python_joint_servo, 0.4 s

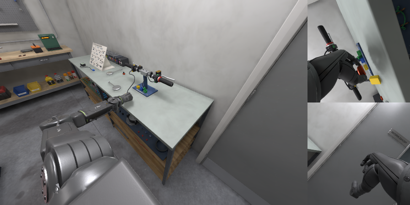R joints 19 102 -28 136 3 -25 95, 490 -290 241, 62 16 -77, 74 19 64, 31, tips 12 9 91, 13 69 91, 5 36 62, -8 34 55, -18 32 50. L joints -29 65 18 81 -32 -3 27, 463 679 47, 50 79 -36, -85 53 -2, 15, tips 15 -19 105, 15 -56 106, 5 -38 53, -9 -35 47, -18 -34 43. Torso joints 731. Base. Head 43 40. Camera 113 60 551, 56 53 -64, 69 -73 0
right.servo_j([0.328, 1.772, -0.487, 2.369, 0.057, -0.444, 1.653])
right.gripper.move(0.031)
right.move_thumb(0.012, 0.009, 0.091)
right.move_index(0.013, 0.069, 0.091)
right.move_middle(0.005, 0.036, 0.062)
right.move_ring(-0.008, 0.034, 0.055)
right.move_little(-0.018, 0.032, 0.050)
left.servo_j([-0.513, 1.142, 0.306, 1.417, -0.554, -0.050, 0.469])
left.gripper.move(0.015)
left.move_thumb(0.015, -0.019, 0.105)
left.move_index(0.015, -0.056, 0.106)
left.move_middle(0.005, -0.038, 0.053)
left.move_ring(-0.009, -0.035, 0.047)
left.move_little(-0.018, -0.034, 0.043)
torso.move(0.731)
base.move(0.000, 0.000, 0.000)
head.move(0.758, 0.695)

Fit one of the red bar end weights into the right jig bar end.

right.move_thumb(0.013, 0.009, 0.091)
right.move_index(0.013, 0.070, 0.091)
right.move_little(-0.018, 0.032, 0.049)
left.servo_j([-0.530, 1.213, 0.313, 1.541, -0.368, -0.011, 0.625])
left.gripper.move(0.000)
left.move_thumb(0.018, -0.046, 0.095)
left.move_index(0.017, -0.030, 0.094)
left.move_little(-0.018, -0.035, 0.043)
